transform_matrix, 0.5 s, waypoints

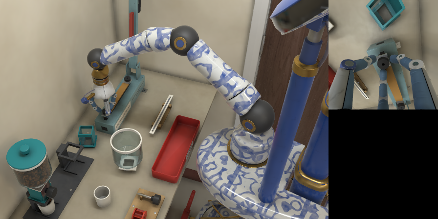R 629 87 888, -1 1 -100, 79 -62 -1, 35, tips 0 -26 147, 22 12 147, -22 13 147. Base. Camera -165 931 2022, 37 -60 -71, -85 -52 -1
matrix: 0.618 0.787 -0.006 0.629 0.787 -0.618 0.007 0.087 0.002 -0.009 -1.000 0.888; gripper: 0.035; thumb: 0.000 -0.026 0.147; index: 0.022 0.012 0.147; middle: -0.022 0.013 0.147
base: 0.000 0.000 0.000

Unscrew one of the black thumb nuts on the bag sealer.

matrix: 0.964 -0.267 0.001 0.629 -0.267 -0.964 0.003 0.088 0.000 -0.003 -1.000 0.888; thumb: 0.000 -0.025 0.147; index: 0.022 0.013 0.147
